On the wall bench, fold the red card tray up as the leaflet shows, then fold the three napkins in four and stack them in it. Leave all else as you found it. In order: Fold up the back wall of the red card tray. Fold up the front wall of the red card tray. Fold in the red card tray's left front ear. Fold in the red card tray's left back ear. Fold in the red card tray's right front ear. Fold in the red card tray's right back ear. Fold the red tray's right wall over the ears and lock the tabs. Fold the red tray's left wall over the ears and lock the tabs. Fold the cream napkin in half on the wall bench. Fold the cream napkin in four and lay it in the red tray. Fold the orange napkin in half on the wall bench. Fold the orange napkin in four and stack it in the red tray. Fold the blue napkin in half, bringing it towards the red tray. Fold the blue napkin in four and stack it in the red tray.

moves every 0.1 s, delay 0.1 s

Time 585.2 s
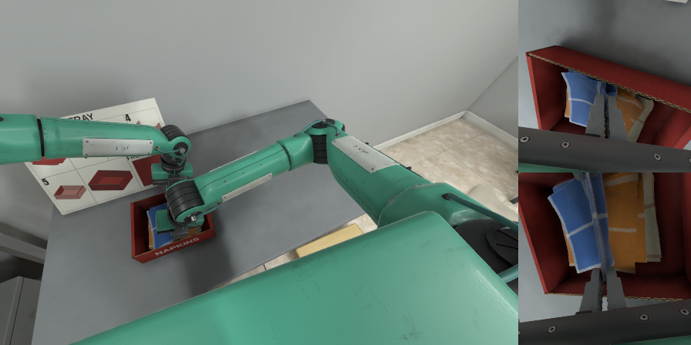C553 R442650309458591502586538534007e549596348 L429650336471591470585538535003e390551300 E481553

R514513504499500503500 L513512504499500503500
R510509503499500502500 L510509503
R507506502 L508506503
R505503501 L505503502
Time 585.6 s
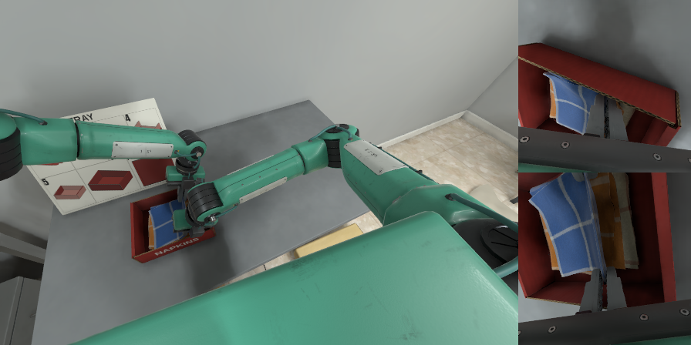C553 R446655311455589501584542534007e555598347 L434655338469589468584542534003e395554303 E481553

hold
R501500499
L500499499
hold
R500499499500500500507 L500499499500500501511
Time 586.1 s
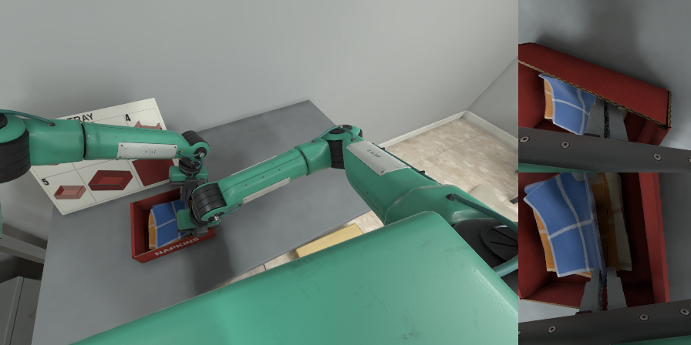C553 R448656311455589500584542534007e557598347 L435656339469589468584542534003e396555303 E481553

hold
R501497499500500500504 L501497499500500500504
R502495500 L502495499
R503490501501500499500 L504490500
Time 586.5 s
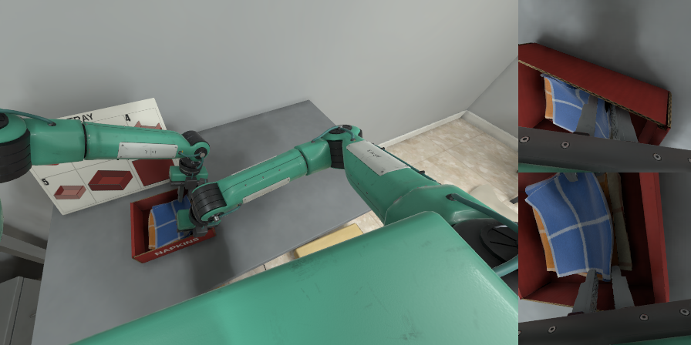C553 R448656311455589500584542534018e557598347 L435656339468589468584542534018e397555304 E481553

R505485501 L505485501501500499500
R506480501501500497500 L506479502501500497500
R507476502502500495500 L506476501502500495500
R505473501503500492507 L505473501503500492507
